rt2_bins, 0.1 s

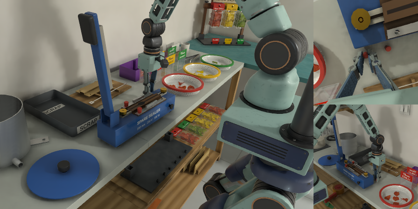R 481 -62 810, 0 0 -100, 5 100 0, 14. Base. Camera -65 735 1307, 47 -74 -49, -82 -57 7

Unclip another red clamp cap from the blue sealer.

0 128 128 127 128 128 128 240 128 128 128
